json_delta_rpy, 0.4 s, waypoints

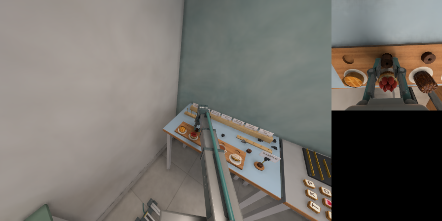R 748 -15 46, 0 0 -100, -51 -86 0, 29. Base. Camera 40 181 794, 78 10 -62, 13 -99 0

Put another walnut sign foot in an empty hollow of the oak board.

{"arm": {"position": {"x": 0.3, "y": -2.0, "z": -14.0}, "rotation": {"roll": 0.0, "pitch": 0.0, "yaw": 0.6}, "grip": 0.22}, "base": {"forward": -0.3, "left": -0.4, "turn_left": 0.0}}
